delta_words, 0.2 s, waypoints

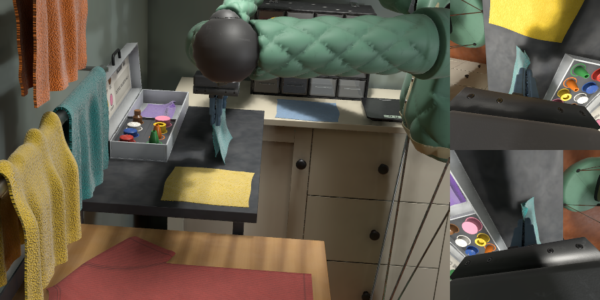R 15 600 1868, 0 100 0, 100 0 -10, 2. L 1 601 1728, 0 100 0, -99 0 10, 2. Base. Camera 708, 2 37 93, 100 -4 0

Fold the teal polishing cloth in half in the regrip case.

R up 23 away 3 open 1 L up 23 away 3 tipaway 0 open 1 B500500500
